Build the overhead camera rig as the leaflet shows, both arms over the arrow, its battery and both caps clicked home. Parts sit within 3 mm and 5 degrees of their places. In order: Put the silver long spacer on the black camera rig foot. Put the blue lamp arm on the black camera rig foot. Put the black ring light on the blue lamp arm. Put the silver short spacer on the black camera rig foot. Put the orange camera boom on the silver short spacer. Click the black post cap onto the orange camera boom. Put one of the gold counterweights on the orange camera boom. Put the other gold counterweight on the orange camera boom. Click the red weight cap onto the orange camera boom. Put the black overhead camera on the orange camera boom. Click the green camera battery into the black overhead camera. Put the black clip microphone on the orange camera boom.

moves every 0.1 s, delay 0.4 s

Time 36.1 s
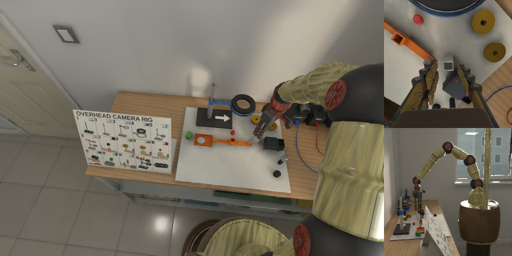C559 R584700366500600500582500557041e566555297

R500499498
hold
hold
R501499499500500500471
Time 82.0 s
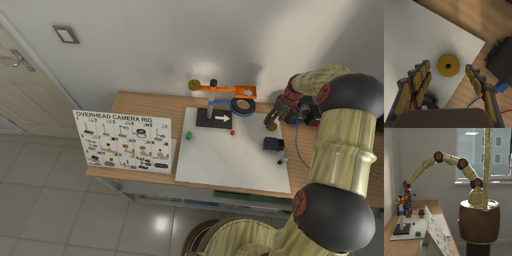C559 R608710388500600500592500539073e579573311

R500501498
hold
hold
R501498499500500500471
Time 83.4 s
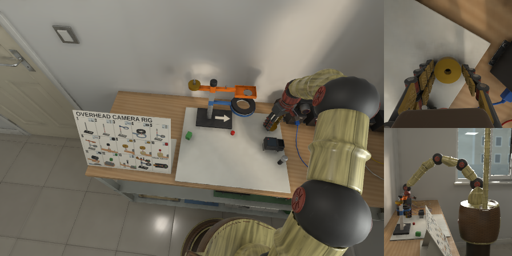C559 R608717388500600500592500539055e580577313

R500488498
R500476498
R498463497
R493456494
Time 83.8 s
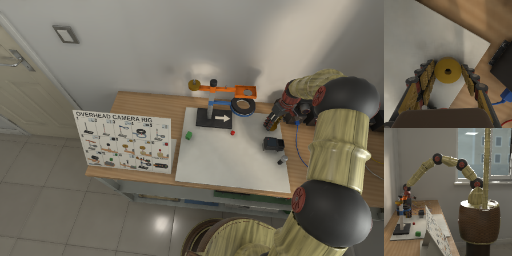C559 R608717388500600500592500539055e580577313

R484450489500501500500
R476447485500503500500
R470447481500503500500
R468448479499503500500
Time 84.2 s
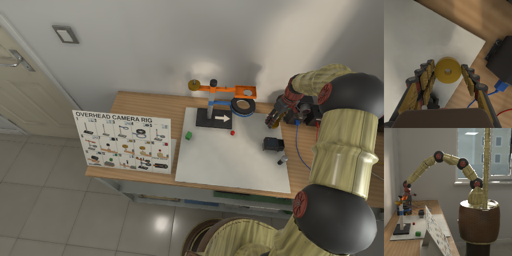C559 R607704387500600500592500539055e577569308

R467449480499503500500
R466449482499503501500
R463451485499503501500
R460452489499503500500
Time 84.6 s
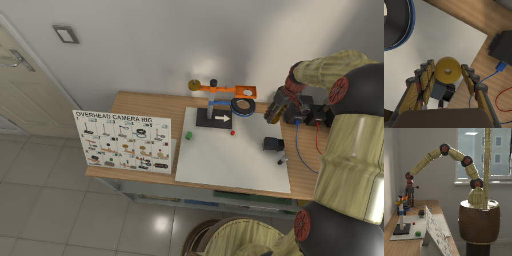C559 R595683380501600501594498535055e569553296

R455455494499503500500
R452458499499503501500
R450463505499504501500
R449466511500504500500
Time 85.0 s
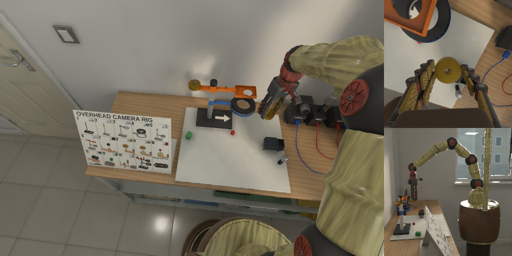C559 R579663374502600501595498531055e559541283

R447471516500503500500
R446476520500503501500
R446481524500503501500
R446484526500503501500
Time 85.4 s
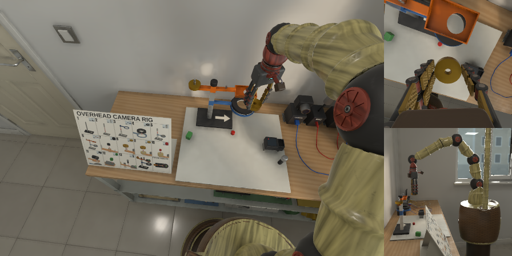C559 R559647377502600500597498526055e551537279

R446485527501503500500
R447486527501503500500
R449486526501503501500
R452488525501503501500
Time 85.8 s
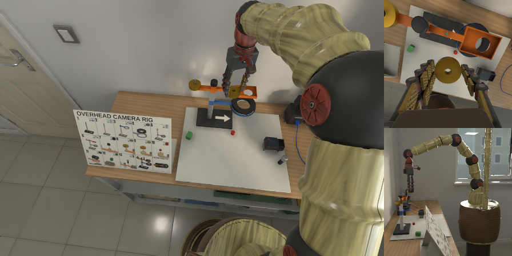C559 R536639387502600499598498521055e544540286

R459492522
R466498518501502500500
R477506511
R487512505
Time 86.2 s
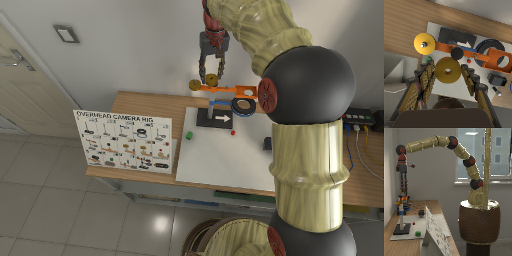C559 R514634398503600499599498517055e535547296

R496510501500500501500
R500504499
R502500498
hold
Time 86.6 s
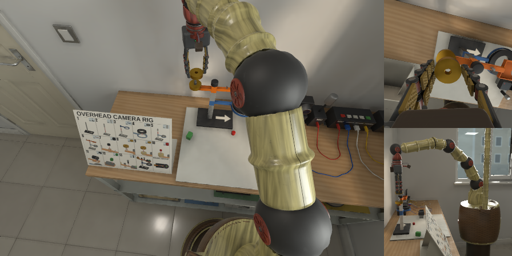C559 R503637404503600500599497515055e529554302

hold
hold
R501500499
R501503499
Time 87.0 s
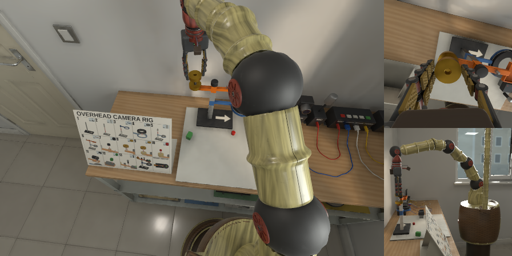C559 R503639405502600500599498515055e529554303

R501504499
R501502498
R501503498
R501506498
R501508498
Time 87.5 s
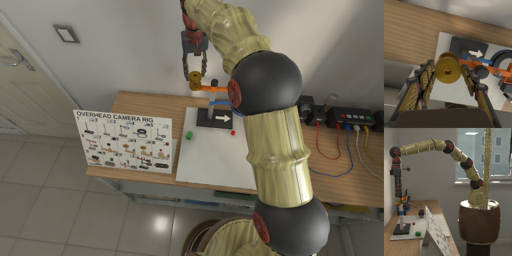C559 R503641405502600499599498515055e529555304

R501508498
R501508498
R501508498
R501504498
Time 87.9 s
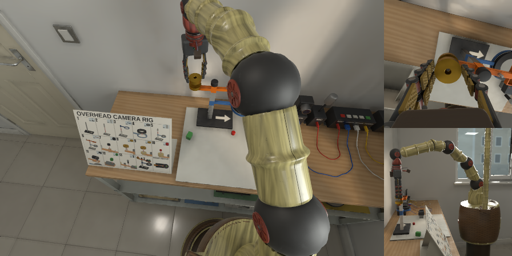C559 R503645405502600499599498515055e529555304

R501500498
hold
hold
R500498499501500499517
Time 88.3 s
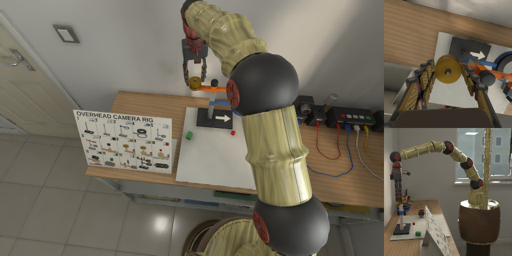C559 R503649405502600499599498515055e529556304

hold
R500498498500500500500
hold
hold
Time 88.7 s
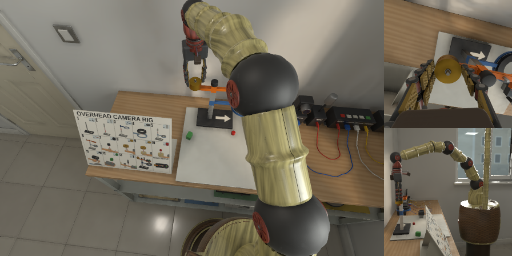C559 R503649405503600500599497515055e528556304

hold
hold
hold
hold
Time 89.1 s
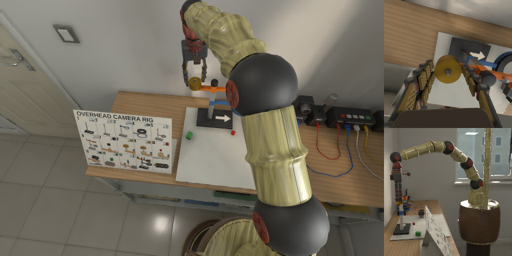C559 R503649405503600500599497515066e528556305

hold
R501487498500500500466
R503476496
R514473483502501501500
R528479468503501501500
R539487458504501501500
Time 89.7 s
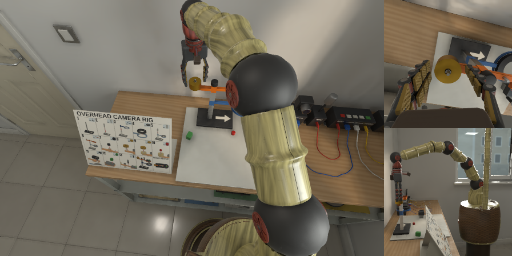C559 R503649405503600500599497515072e528556304

R543498454505502501500
R545512456505502501500
R544521461505502501500
R542531467505501501500
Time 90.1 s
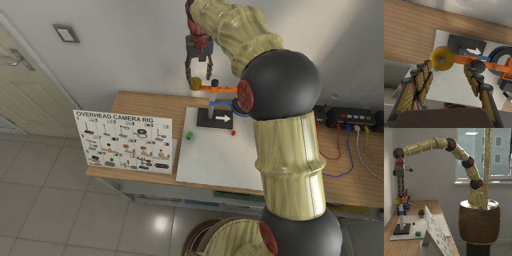C559 R511640396502600503599497514058e535544290

R539540473505501501500
R535548481505502500500
R531553488505502500500
R526556494504502500500
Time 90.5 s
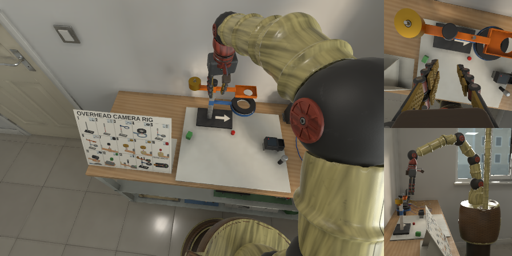C559 R529646380500599512599499511038e543536274

R523558497505502501500
R522557499505501501500
R521554498505501500500
R517546500504501500500
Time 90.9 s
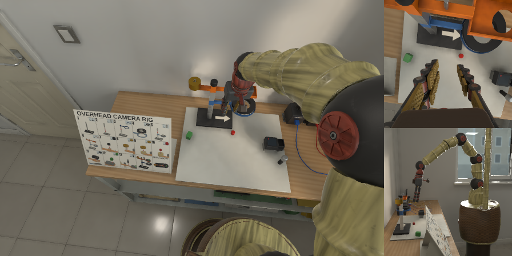C559 R543668373499598519600499509038e547539276

R512540502503501500500
R507531504
R503524503502500500500
R501513503
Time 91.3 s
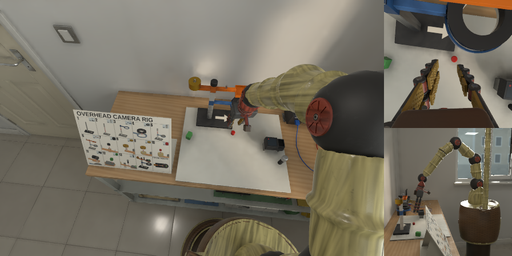C559 R552693372498597525600500506038e551548286

R501506501
hold
R500499499
hold
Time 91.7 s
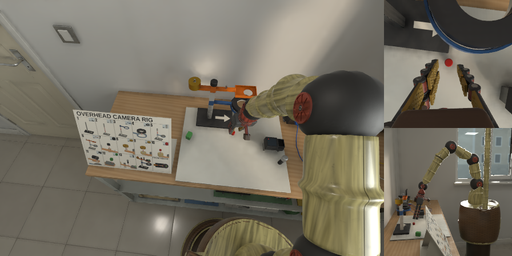C559 R554706374498596527600500506038e552554292

hold
hold
hold
R501505501
R502512503
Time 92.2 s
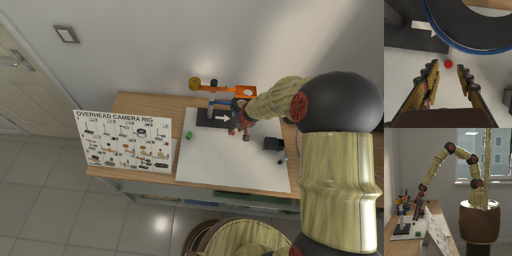C559 R554707374498596528600500506038e552555293

R501517503
R501514504500500500500
R500509501
R500504500
hold
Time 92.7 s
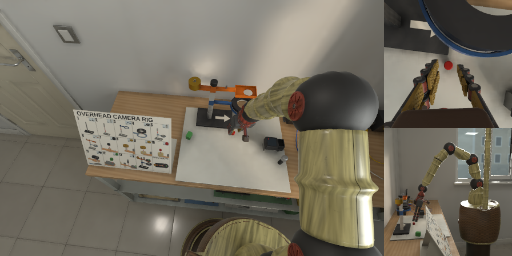C559 R555711376498596527600500506038e553558297

hold
hold
R501498499500500500472
hold
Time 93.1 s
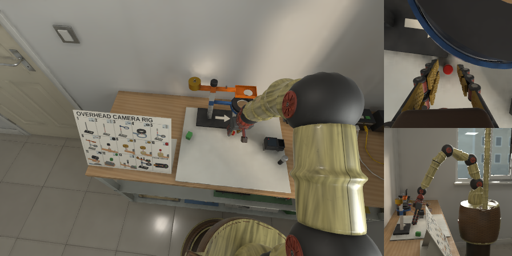C559 R555715376498596527600500506038e553561299

hold
hold
hold
hold
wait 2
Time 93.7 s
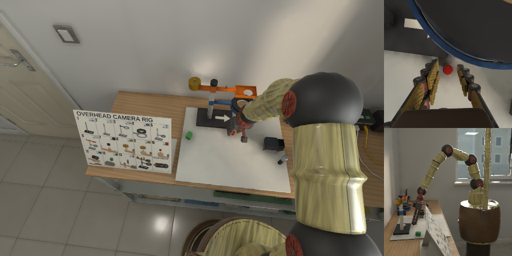C559 R555715377498596527600500506037e553561299

hold
hold
R500492498
R500481498
